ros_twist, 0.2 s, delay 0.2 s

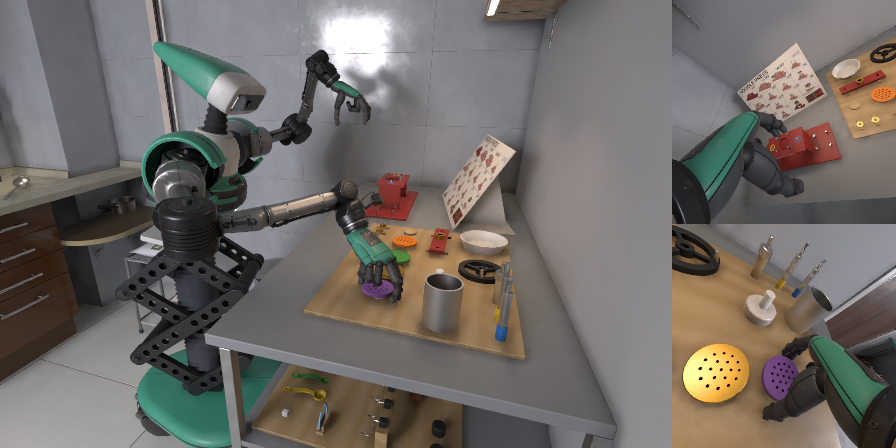R 544 -339 22, 1 0 -100, 71 -70 1, 86, tips 15 -4 125, 23 97 125, 6 97 125, -10 40 66, -22 39 60. L 473 240 330, 5 0 -100, -100 0 -5, 79, tips 15 0 124, 23 -93 125, 6 -94 125, -10 -40 66, -21 -39 60. Base. Camera 488 -1084 447, -5 94 -35, 100 5 0

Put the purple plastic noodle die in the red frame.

right_twist: {linear: {x: 0.000, y: 0.000, z: 0.000}, angular: {x: 0.00, y: 0.00, z: 0.00}}
right_gripper: {position: 0.064}
right_thumb: {thumb_x: 0.000, thumb_y: 0.047, thumb_z: 0.000}
right_index: {index_x: 0.000, index_y: -0.050, index_z: 0.000}
right_middle: {middle_x: 0.000, middle_y: -0.048, middle_z: -0.003}
right_ring: {ring_x: 0.000, ring_y: 0.000, ring_z: 0.000}
right_little: {little_x: 0.000, little_y: 0.000, little_z: 0.000}
left_twist: {linear: {x: 0.000, y: 0.000, z: 0.000}, angular: {x: 0.00, y: 0.00, z: 0.00}}
left_gripper: {position: 0.079}
left_thumb: {thumb_x: 0.000, thumb_y: 0.000, thumb_z: 0.000}
left_index: {index_x: 0.000, index_y: 0.000, index_z: 0.000}
left_middle: {middle_x: 0.000, middle_y: 0.000, middle_z: 0.000}
left_ring: {ring_x: 0.000, ring_y: 0.000, ring_z: 0.000}
left_little: {little_x: 0.000, little_y: 0.000, little_z: 0.000}
cmd_vel: {linear: {x: 0.000, y: 0.000}, angular: {z: 0.00}}
